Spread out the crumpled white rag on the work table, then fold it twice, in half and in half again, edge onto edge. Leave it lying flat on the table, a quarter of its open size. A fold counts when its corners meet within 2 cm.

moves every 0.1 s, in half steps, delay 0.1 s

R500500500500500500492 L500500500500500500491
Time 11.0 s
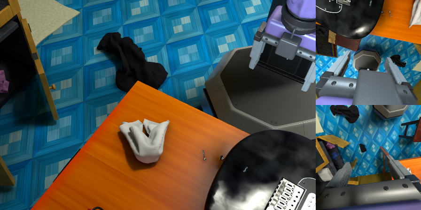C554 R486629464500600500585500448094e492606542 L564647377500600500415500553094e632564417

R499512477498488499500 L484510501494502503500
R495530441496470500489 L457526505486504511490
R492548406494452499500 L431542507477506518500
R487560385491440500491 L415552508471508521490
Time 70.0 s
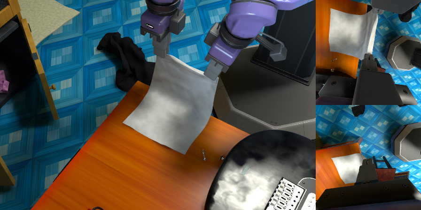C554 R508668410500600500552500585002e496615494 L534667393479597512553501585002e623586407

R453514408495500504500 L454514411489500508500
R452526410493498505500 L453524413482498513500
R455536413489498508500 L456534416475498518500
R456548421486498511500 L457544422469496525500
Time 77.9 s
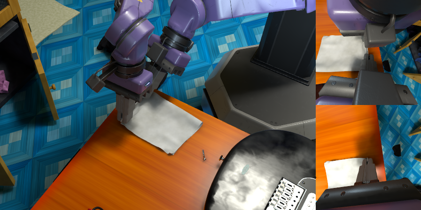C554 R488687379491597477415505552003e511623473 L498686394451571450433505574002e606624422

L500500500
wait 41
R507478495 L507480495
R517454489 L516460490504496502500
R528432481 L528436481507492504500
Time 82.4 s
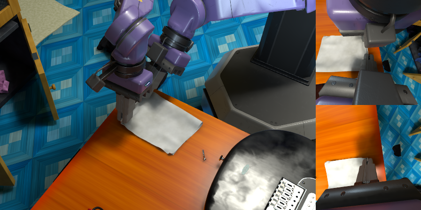C554 R488686379491597477415505552003e511623473 L498685394451571450433505574002e606623422

R541424474 L541426474511486506500e542454436
R551428468 L551430468516480508500e548460433
R555442463 L555444463517478511500
R544464471 L544464471513482509500
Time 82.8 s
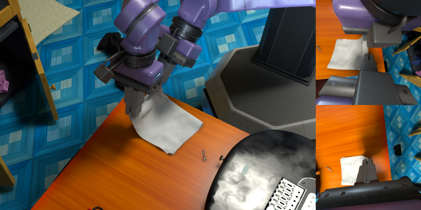C554 R495675375491597477415505552003e513618471 L504674390452573451427499569002e611617413

R526480480 L528480481
hold
hold
R500500500
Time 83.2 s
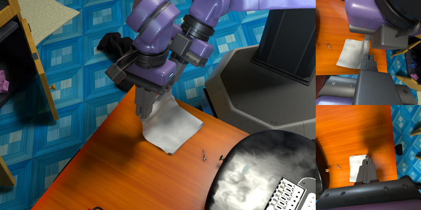C554 R499672372491597477415505552003e516615468 L508671387453573451423493564002e616614407

hold
hold
R519504490496508500500 L523504485512502508500
R538508479491516500500 L546510472525506517500
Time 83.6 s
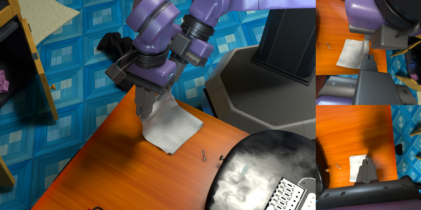C554 R499672372491597477415505552003e516615468 L509671387453573451423493564002e616614407

R554520469487522500500 L567520458534508526500e608518418
R560532466487526500500 L572530456537510528500e618530424
R554546469487524500500 L568544461534508526500
R545554474488520498500 L557554469528508524500
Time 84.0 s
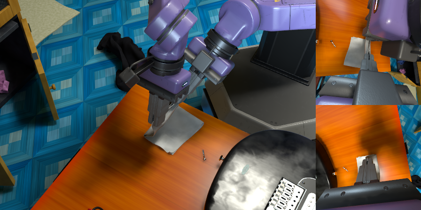C554 R507675367488595472421508561003e517617467 L518674381442574465428474564002e629615397

R532558481491514500500 L544558476520504517500
R525554486494510499500 L532554481512504511500
R515540492 L519540490
L510522494504502502500
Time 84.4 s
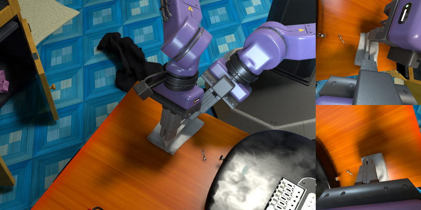C554 R512684364487594469426512566003e520622465 L524682377434571474433460562002e641621392

hold
hold
hold
hold
R494496503 L500498500
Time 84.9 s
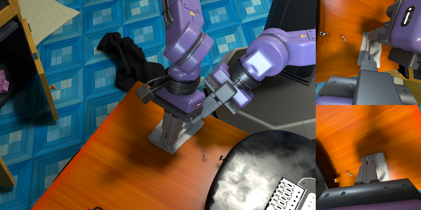C554 R512685364487594468427512567003e521623465 L525684376434571476433459562002e642622391

R488494510
R484496514 L498498499
R484502514
L498500499
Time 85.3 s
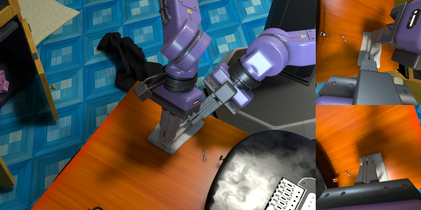C554 R511685366487594468427512567003e519623466 L525684376434571476433459562002e642622391

hold
hold
hold
R495476506 L491474509494498495500
R486454513 L481452519486496488500e469470508
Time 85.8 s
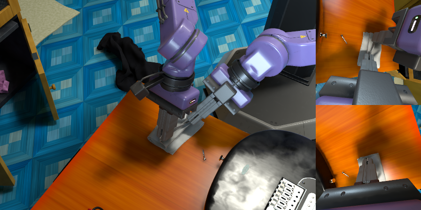C554 R510685366487594468427512567003e518623467 L525684376434571476433459562002e642622392

R473440522 L466434532478494482500e442460520
R461444532 L456436538473492477500e427460532
R449462537 L447450542473492477500e409466545
R443482540 L440468541475492478500e405474557
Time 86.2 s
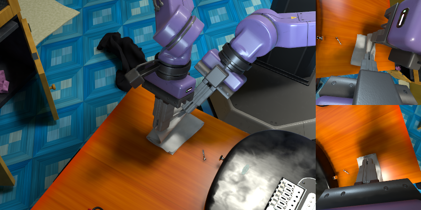C554 R507678369486594468427512567003e514620470 L521677380440573468429470564002e635618394

R439502540 L437488544476494481500e402490567
R441514539 L439502543480494483500e409500572
R455516531 L456506533484496487500e435510556
L474506520e461508536
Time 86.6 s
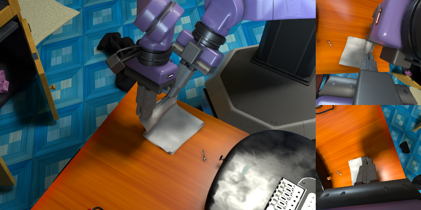C554 R498677375487594468427512567003e508619476 L511673386450575456424487564002e621615403

Le485506515
hold
hold
hold
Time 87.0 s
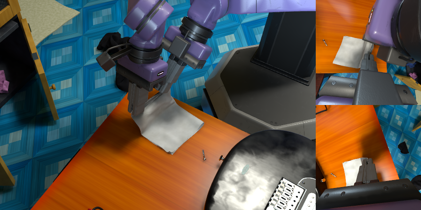C554 R495678377487594468427512567003e506620479 L508674388453574453423491564002e616616407

R519492490 L520492488506502505500
R537486476 L538486475512504511500
R555488463 L556488461520506517500
R561496457 L561500457526506520500
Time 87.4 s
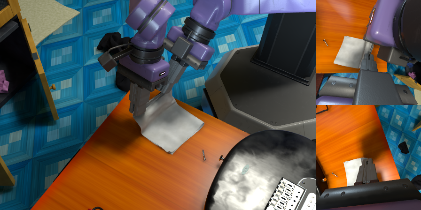C554 R496677376487594468427513567003e507620477 L510673387451574454424489564002e619615404

R556510457 L558518458527506521500e596518441
R551520459 L553532462526506520500e590532452
R545530465 L547544466522506518500
R541536469 L541550469519506516500
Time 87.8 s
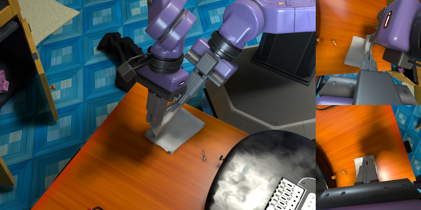C554 R505678370487594468427512567003e513620471 L519675381442574466428472564002e633616395

R530538477 L532552478515504515500
R522538484 L522546484511504510500
R511528492 L513532493
hold
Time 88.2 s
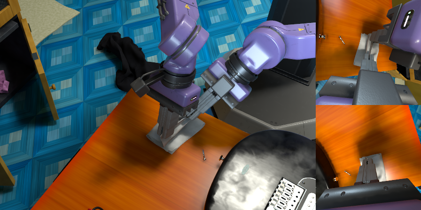C554 R511683366487594468427512567003e519622467 L524682377435571474432461562002e641622392

L503506499502500501500
hold
hold
hold
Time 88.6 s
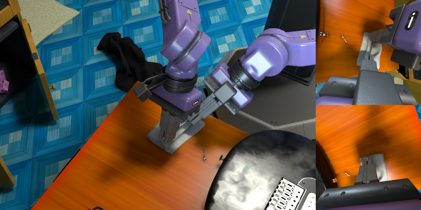C554 R511685365487594468427512567003e519623466 L525684376434571475433459562002e642623391

R492474507 L487472511492498494500
R481450515 L475446523484496487500
R464438526 L457430536475494478500
R448444539 L445436546469492473500e410454543
R439468545e452492545 L434458549467494472500e393470559
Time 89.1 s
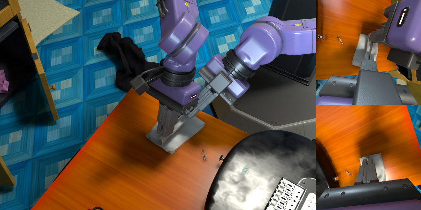C554 R509680367486594468426512567003e516621468 L522679378438573470430467563002e638619393

R430490547 L428482553466496474500e389486575
R430516547 L426506552471502478500e392508582
R431532546 L428526553473506482500
R440548541 L435542547480508487500
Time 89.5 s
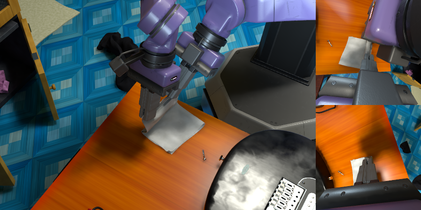C554 R499677374487594468427512567003e509620475 L512674386449574456426488566002e621615403

R450556535 L446550539485510490500
R466544523 L464540526
R480528512 L479526514495506497500
R491510504
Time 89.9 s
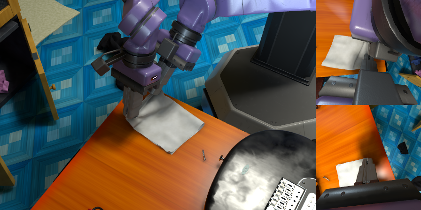C554 R491684380487594468427512567003e505624480 L502681392452574452428499569002e610620415

hold
hold
hold
R514486494 L510474494504496502500
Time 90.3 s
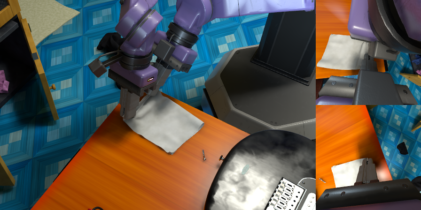C554 R490686380487594468427512567003e505624481 L501682393452573451429500570002e609621416

R528472485 L523450485509492505500
R546462477 L540434471513486509500e546462443
R555462468 L554438461517486511500e561468430
R560474463 L563460452520490513500
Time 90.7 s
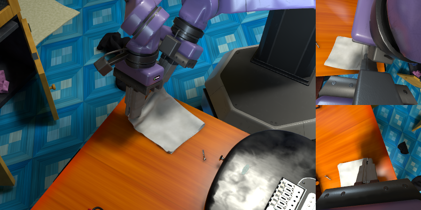C554 R494682378487594468426512567003e506623479 L505676391452574453426495567002e612617412

R560490459 L568482447523498516500
R555504459 L571506446529504522500
R552514460 L570524448532508526500
R543522464 L561542455530508525500e598536445
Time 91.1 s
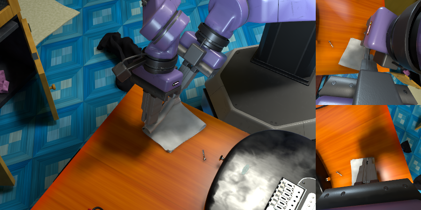C554 R503680372487594468427512567003e510621474 L515673383446574461426480564002e625615400

R537526467 L552554461527506523500e583546462
R527526474 L537558472520504517500
R522524480 L529556479513504514500
R514516487 L518540487
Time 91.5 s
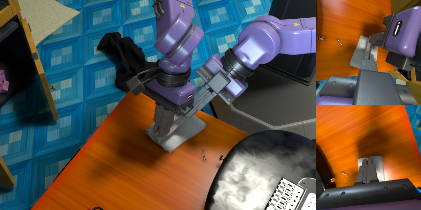C554 R509684367487594468427512567003e516623468 L523680377436572473431463563002e638620393

L510524494504502505500
hold
L502502501
R500500500
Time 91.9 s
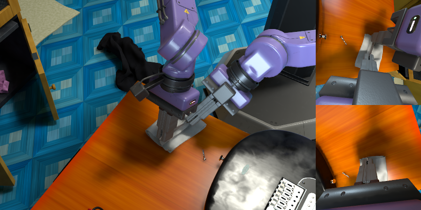C554 R510685366487594468427512567003e519624467 L524684376434571475433459562002e642623392

hold
R500500500500502500524 L500500500500500500524
R500502500
L500502500498500499500
R504502497 L504502497489500490500
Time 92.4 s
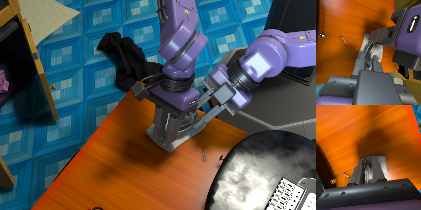C554 R510686366487594468427512567026e519624467 L524684376434571476433459562026e642623392

R506502492 L508502493481500481500
R515500485 L515500485473500475500
R520496479 L518494478469500473500
R523478478 L520478479477500479500e488476501
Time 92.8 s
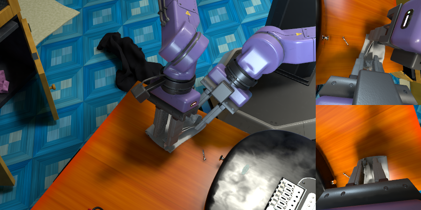C554 R511686365486594468427512567027e520624466 L525685375439573470431469565026e640622392

R516456481 L519454481e505472494
R498426499 L522428489495498493500e522462489
R480408517500498500508 L524406497498496495509e525450486
R454406541 L535404507506492485500
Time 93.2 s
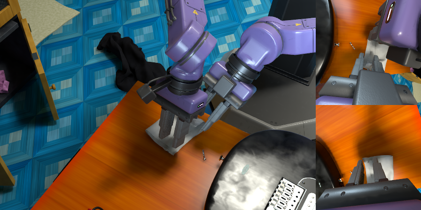C554 R513681362486594468427512567027e523622463 L528680372446575463428482567026e639617392

R434416558500500500509 L544412511511488474508
R421426570 L552422513516484465500
R417432574500500500508 L555428515518480462507e488438510
R417434574 L557430516517480459500e482444513
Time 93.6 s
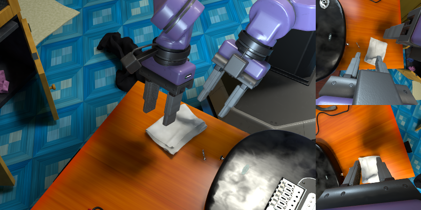C554 R505667369486594468427512567043e513615471 L534666373456582463423487563043e642608391

R420438571 L555434515518480462500
R441454553 L541452512513486471500
R466474532 L524470506
L509488505505496491500
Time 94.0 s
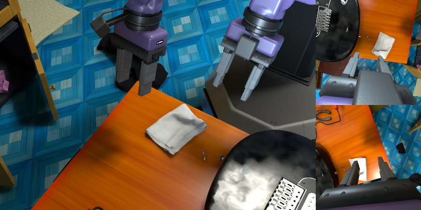C554 R493658380486594468427512567051e503610481 L542656375476591467416498554050e639599393

hold
hold
hold
L470520489494514511497
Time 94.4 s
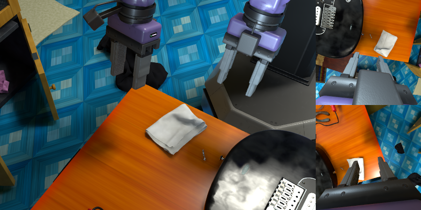C554 R491657381486594468427512567051e502610483 L544654375480593468415500553050e638598393

L438542477489530521493
L412562466483544529500e488570496
L399568464481550533500e479576501
L402566467482546531500e477576506
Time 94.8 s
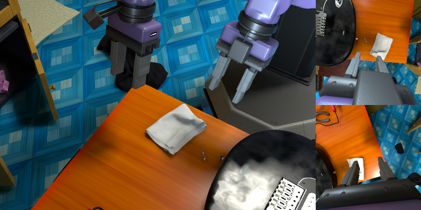C554 R491657382486594468427512567051e502610483 L537659373470590468421496562043e637603393

L410564474484540527500e470570514
Re499504502 L419562478485534524500e466568518
L422562480488532523500
L426564482489530521500
